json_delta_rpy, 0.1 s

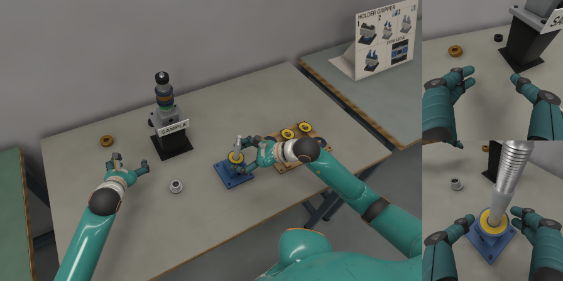R 505 2 101, 49 63 -60, 84 -52 14, 64, tips 0 -41 145, 12 39 146, -12 40 147. L 571 340 92, 82 -22 -53, -26 -97 0, 61, tips 0 40 146, 12 -39 147, -12 -38 147. Base. Camera 41 234 824, 60 -18 -78, -26 -97 3

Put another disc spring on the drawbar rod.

{"right": {"position": {"x": -4.2, "y": -4.9, "z": 2.0}}}
